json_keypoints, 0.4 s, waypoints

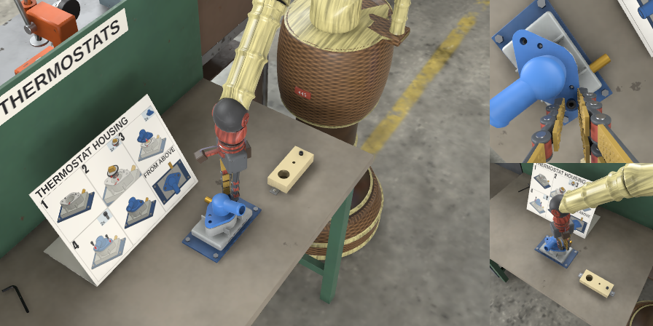R 735 113 99, 0 0 -100, -54 -84 0, 17. Camera 1595 790 1405, -54 -40 -74, -59 81 -1
{"arm": {"points": [734.3, 113.7, 218.7, 744.7, 128.8, 98.6, 724.7, 97.5, 98.7]}}

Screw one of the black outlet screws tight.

{"arm": {"points": [733.6, 114.2, 219.3, 735.3, 123.6, 99.3, 732.4, 103.6, 99.3]}}
